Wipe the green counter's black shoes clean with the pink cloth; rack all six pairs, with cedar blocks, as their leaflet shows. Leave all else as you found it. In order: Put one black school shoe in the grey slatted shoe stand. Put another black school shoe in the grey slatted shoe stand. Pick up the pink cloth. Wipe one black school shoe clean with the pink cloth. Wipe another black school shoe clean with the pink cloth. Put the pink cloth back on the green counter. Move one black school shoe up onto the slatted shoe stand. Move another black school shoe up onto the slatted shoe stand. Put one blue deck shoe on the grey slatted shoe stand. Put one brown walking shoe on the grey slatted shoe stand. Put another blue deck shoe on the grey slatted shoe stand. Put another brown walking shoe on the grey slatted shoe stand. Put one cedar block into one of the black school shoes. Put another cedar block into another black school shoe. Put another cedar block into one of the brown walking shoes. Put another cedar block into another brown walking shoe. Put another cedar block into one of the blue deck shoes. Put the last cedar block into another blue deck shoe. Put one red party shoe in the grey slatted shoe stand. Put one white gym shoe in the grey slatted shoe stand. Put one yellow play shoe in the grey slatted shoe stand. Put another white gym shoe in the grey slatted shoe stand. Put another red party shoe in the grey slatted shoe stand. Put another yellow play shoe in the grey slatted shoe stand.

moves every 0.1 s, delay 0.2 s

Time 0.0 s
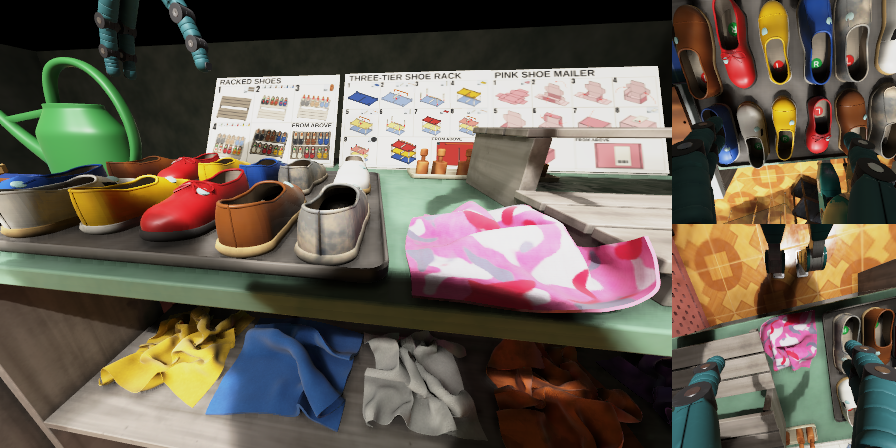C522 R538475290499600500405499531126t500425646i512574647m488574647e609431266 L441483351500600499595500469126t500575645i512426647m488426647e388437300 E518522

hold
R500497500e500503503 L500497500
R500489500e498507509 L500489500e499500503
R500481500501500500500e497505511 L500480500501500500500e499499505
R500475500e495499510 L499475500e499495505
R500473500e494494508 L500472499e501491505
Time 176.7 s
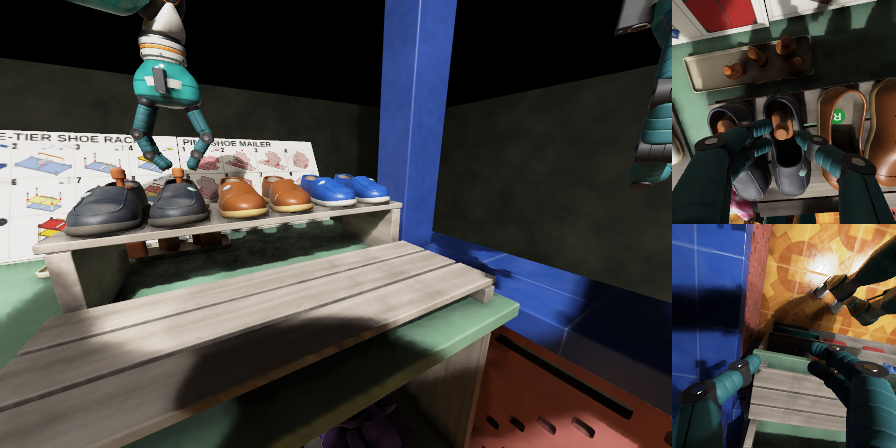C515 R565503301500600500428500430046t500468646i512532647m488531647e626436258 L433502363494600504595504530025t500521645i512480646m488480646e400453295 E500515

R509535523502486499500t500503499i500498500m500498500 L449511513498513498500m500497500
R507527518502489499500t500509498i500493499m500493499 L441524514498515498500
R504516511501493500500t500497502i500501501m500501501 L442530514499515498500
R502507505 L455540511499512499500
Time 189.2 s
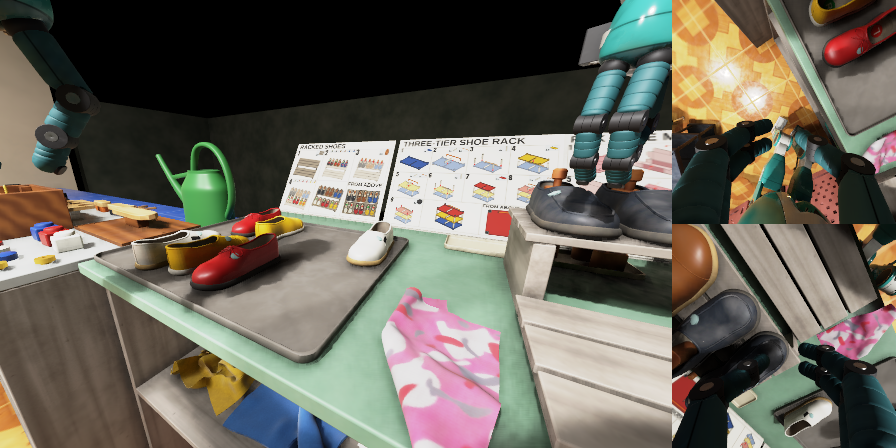C515 R572503316504600506413506451031t500476646i512524647m488523647e624436261 L438501301500600500590500543024t500521646i512480646m488480646e373448265 E500515

R531487542
R536487550
R538488552
R539488553e482498524
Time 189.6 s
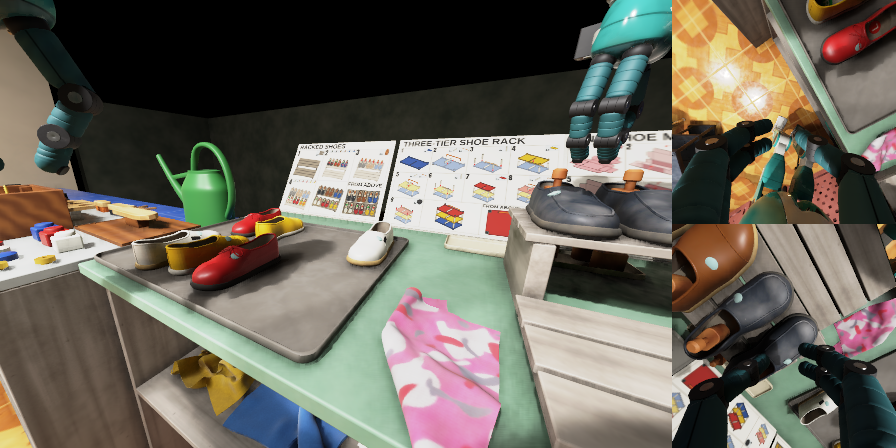C515 R582497330503600505413505451031t500476646i512524647m488523647e623436263 L439501301500600500591500542024t500521646i512480646m488480646e374448266 E500515

R538488552
R534489546
R529491540502500499500
R526492536
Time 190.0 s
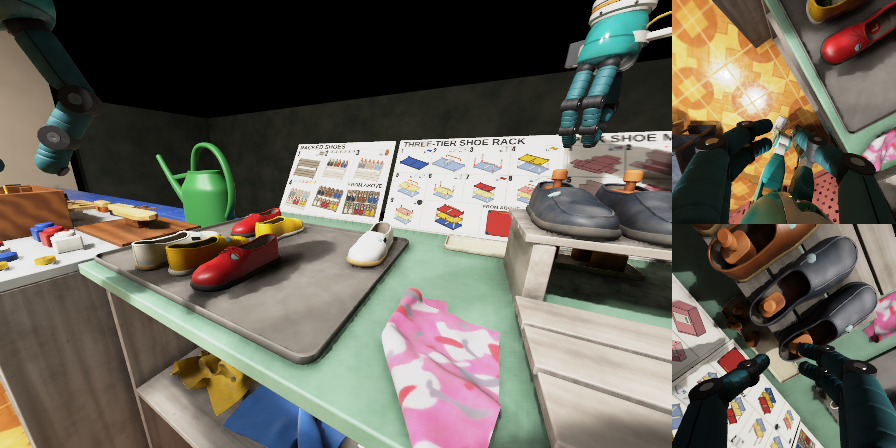C515 R599492352503600505413504451031t500476646i512524647m488523647e615436274 L439501301500600500591500542024t500521646i512480646m488480646e374448266 E500515

R521499529
R516505523
R514507522
R512519518
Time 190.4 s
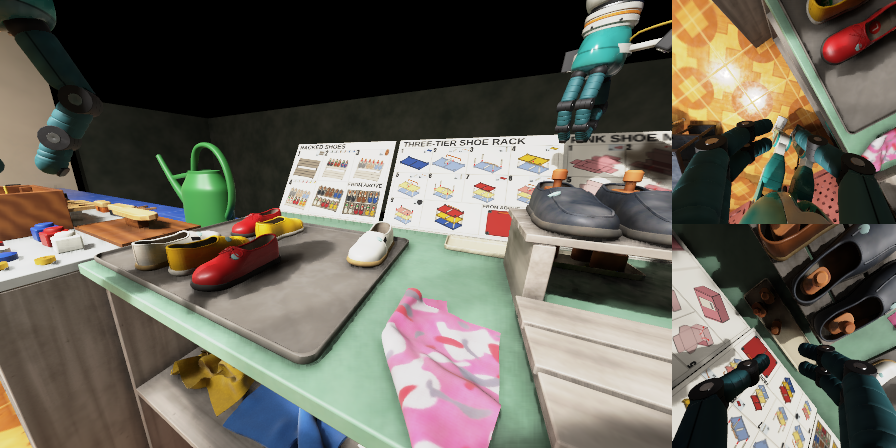C515 R609491365503600506413505451031t500476646i512524647m488523647e605440286 L439501301500600500591500542024t500521646i512480646m488480646e374448266 E500515

R508540512
R505555506
R503560502
R501552500
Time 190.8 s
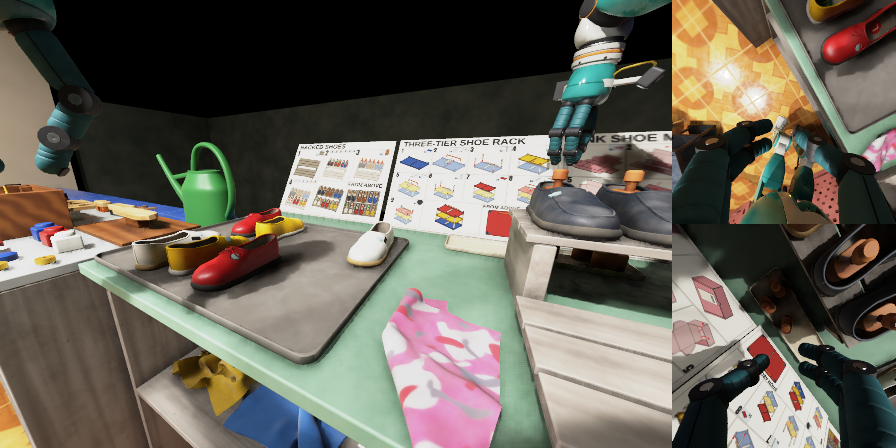C515 R614503372503600506413505451031t500476646i512524647m488523647e596450295 L439501301500600500591500542024t500521646i512480646m488480646e374448266 E500515

R499536500
R499520500
R500508500
hold
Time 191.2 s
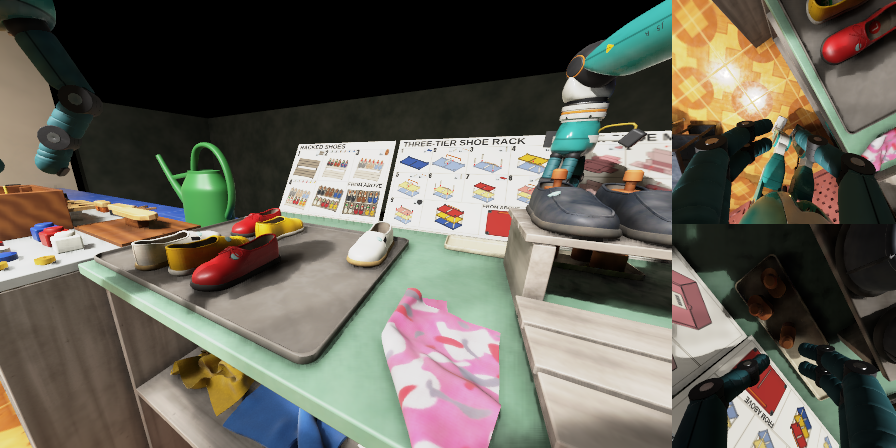C515 R614523372503600506413506451031t500476646i512524647m488523647e601458294 L439501301500600500591500542024t500521646i512480646m488480646e374448266 E500515

hold
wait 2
R500506501
R500514501
R499521501
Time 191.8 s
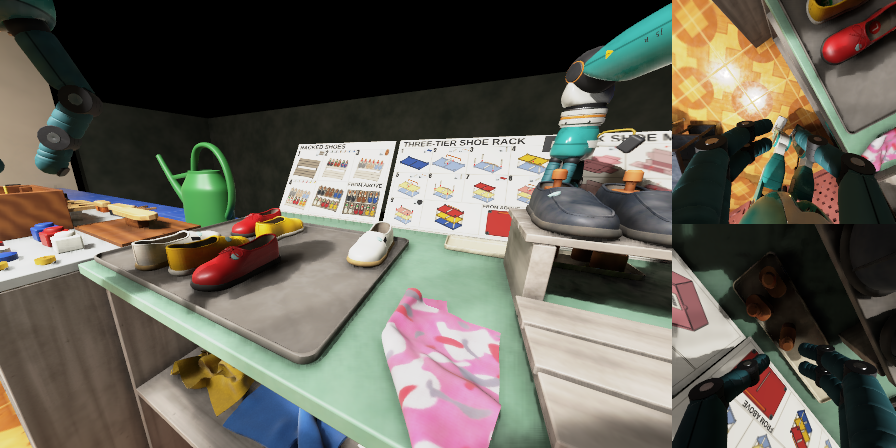C515 R614524372503600506413506451031t500476646i512524647m488523647e601459294 L439501301500600500591500542024t500521646i512480646m488480646e374448266 E500515

R500523501t500504500i500496500m500496500
R500520501t500511500i500489500m500489500
R500516501t500506498i500496499m500495499
R500509501t500502500i500498500m500497500
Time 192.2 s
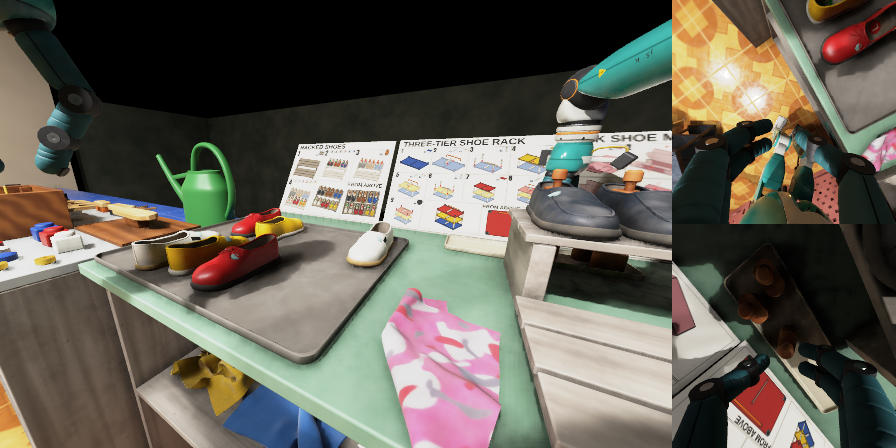C515 R614532372503600506413506451029t500476646i512523647m488523647e600463295 L439501301500600500591500542024t500521646i512480646m488480646e374448266 E500515

Rt500501500i500499500m500499500
Rt500510497i500491498m500492498
Rt500502500i500497500m500497500
Rt500503499i500497499m500497499
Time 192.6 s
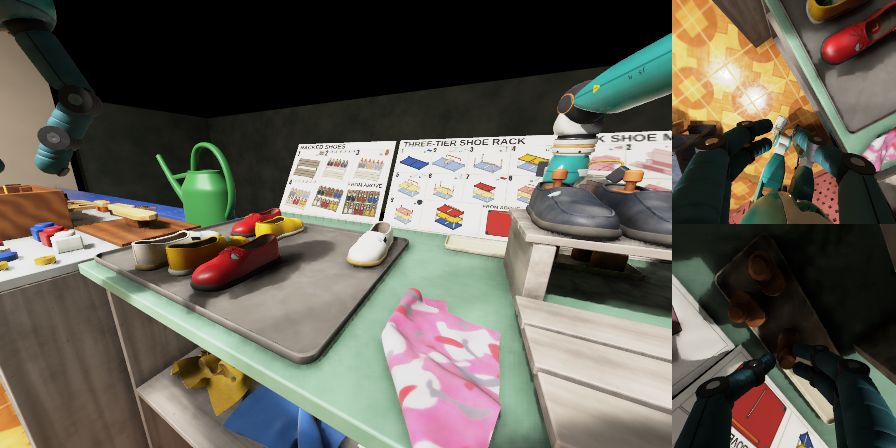C515 R614536373503600506413506451017t500483645i512518646m488517647e600466296 L439501301500600500591500542024t500521646i512480646m488480646e374448266 E500515

Rt500509496i500493497m500492497
Rt500517492i500488495m500487494
Rt500515493m500488495
R500498500
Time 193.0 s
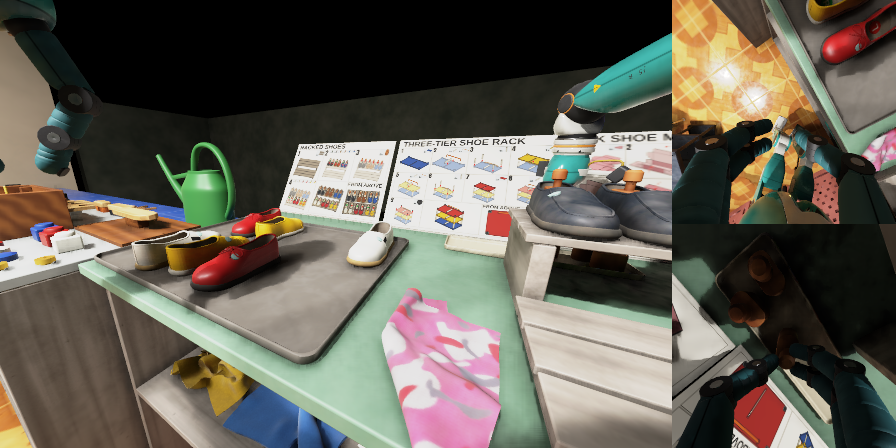C515 R614536373503600506413506451009t500487644i512513646m488513646e600466296 L439501301500600500591500542024t500521646i512480646m488480646e374448266 E500515

R500491499t500513495
R500480499t500512495
R500464500m500489496
R500449499
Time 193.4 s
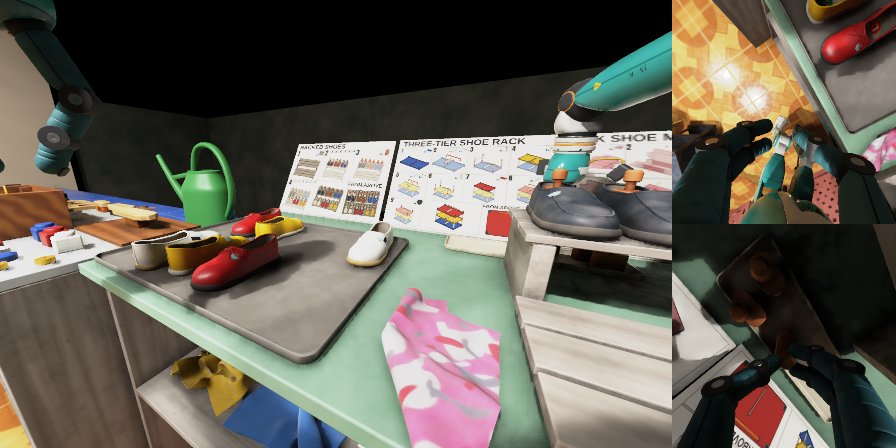C515 R614534373503600506413506451007t500489643i512513645m488512645e600465296 L439501301500600500591500542024t500521646i512480646m488480646e374448266 E500515

R504443492500503500500t500511495i500490496m500490496
R510446483499507500500t500510495e513465484 Le500501500
R518454469499513501500t500510496i500491497m500491497
R524463458499518502500
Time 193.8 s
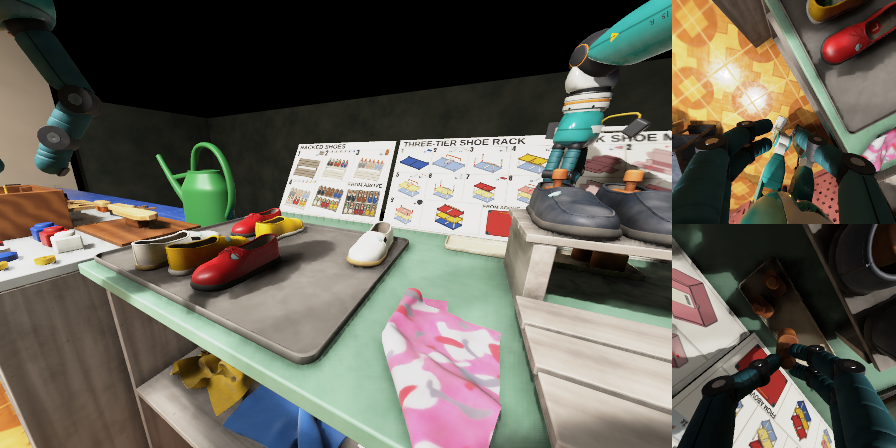C515 R614515371504600506412506453007t500489644i512513645m488512646e602455293 L439501301500600500591500542024t500521646i512480646m488480646e374448266 E500515

R527468452499521502500
R528469451498521501500
R527469452498521501500t500509496i500492497m500492497
R527469453499521501500t500508496
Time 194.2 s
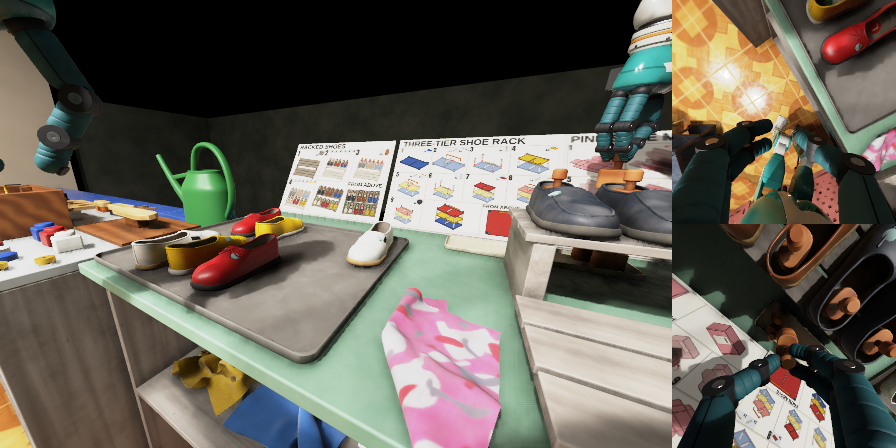C515 R624497355503600505403505476007t500488644i512513646m488512646e616442277 L439501301500600500591500542024t500521646i512480646m488480646e373448266 E500515

R528470452499521501500i500493497m500493497
R528471453498521501500
R525479458498519501500t500508497
R520492465499516501500t500509496m500492497
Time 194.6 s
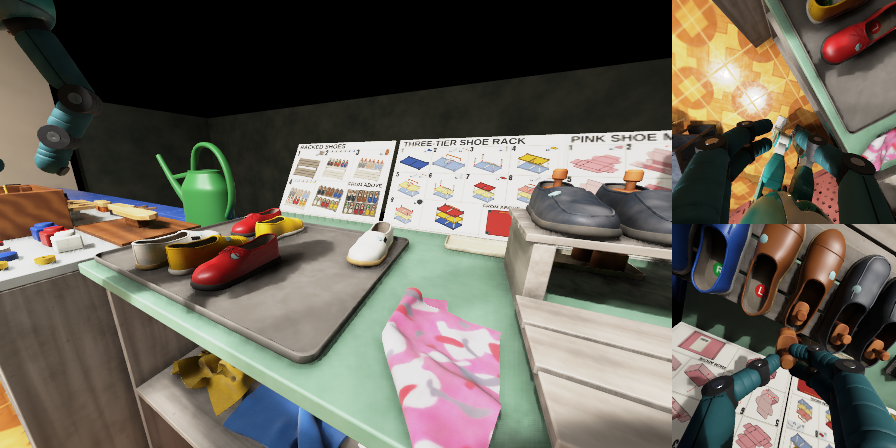C515 R636483334503600503400503507007t500488644i512513646m488512646e627439258 L439501301500600500591500542024t500521646i512480646m488480646e374448266 E500515

R514512475499511500500
R509528486499506500500
R504531494
R501524498
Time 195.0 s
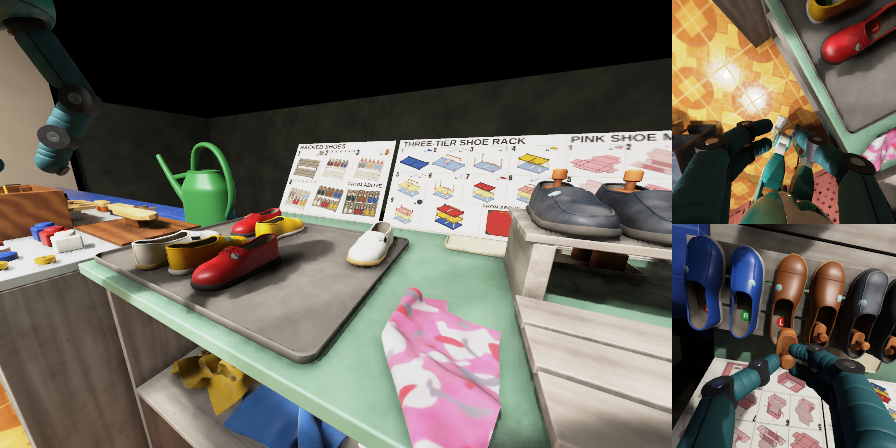C515 R645480318503600502405502531007t500488644i512513645m488512646e633442246 L439501301500600500591500542024t500521646i512480646m488480646e374448266 E500515

R499512500i500492497
R500504500
hold
R500500500500501500500
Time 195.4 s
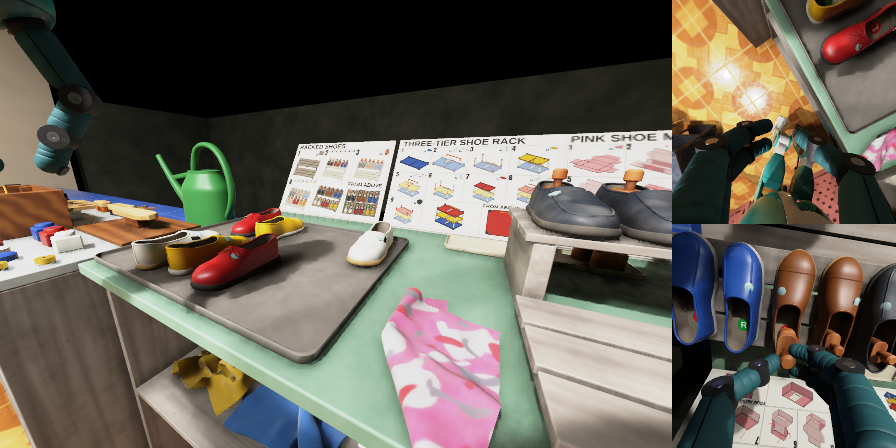C515 R646490317503600501406502533007t500488644i512513645m488512646e634445242 L439501301500600500591500542024t500521646i512480646m488480646e374448266 E500515

hold
hold
R502502501502502501500
R503507501503504502500
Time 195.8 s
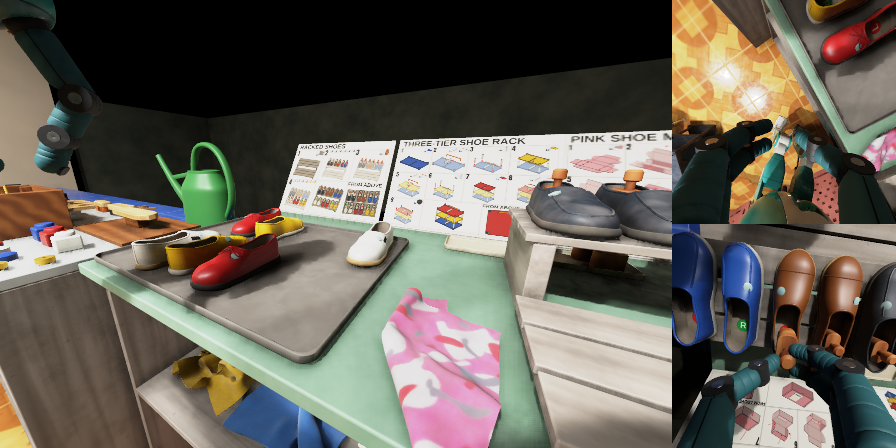C515 R646490317503600501406502533007t500488644i512513645m488512646e634445242 L439501301500600500591500542024t500521646i512480646m488480646e374448266 E500515

R503517500503504502500
R501525500
R500525500
R500520500
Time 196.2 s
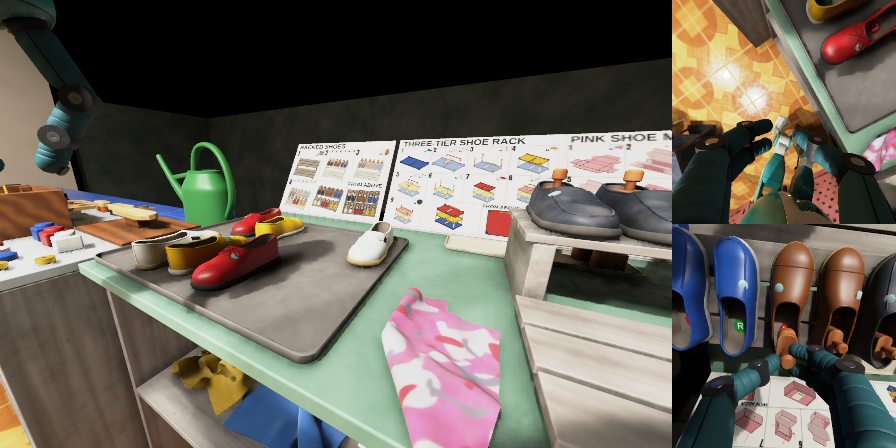C515 R646494317501600504407499537007t500488644i512513645m488512646e635446241 L439501301500600500591500542024t500521646i512480646m488480646e374448266 E500515

R500515500
R500512500t500507497i500494498m500494498
Rt500502499i500498499m500498499
Rt500499500i500501500m500501500
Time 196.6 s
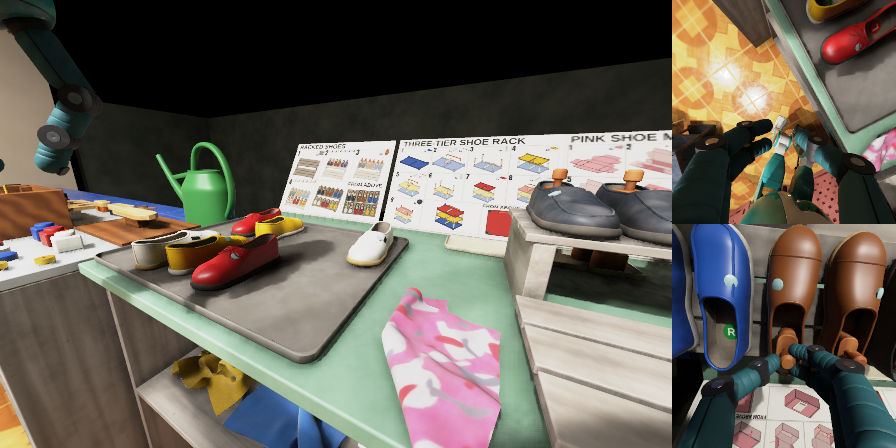C515 R647503317501600504407499538007t500488644i512513645m488512646e636447240 L439501301500600500591500542024t500521646i512480646m488480646e374448266 E500515

Rt500498500i500502500m500502500
Rt500497500i500503500m500503500
Rt500496500i500504500m500504500
hold
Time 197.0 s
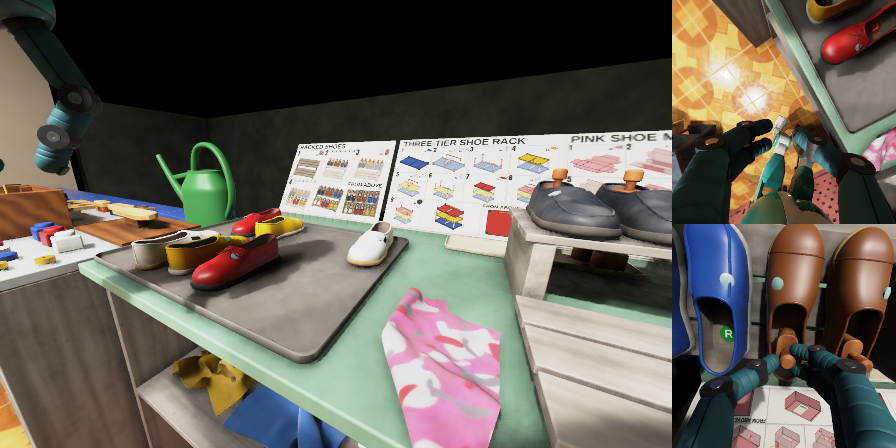C515 R647505317501600504407499538011t500486644i512515646m488514646e636447240 L439501301500600500591500542024t500521646i512480646m488480646e374448266 E500515

Rt500496500m500504500
Rt500497501i500502501
Rt500497501
Ri500502501m500502501
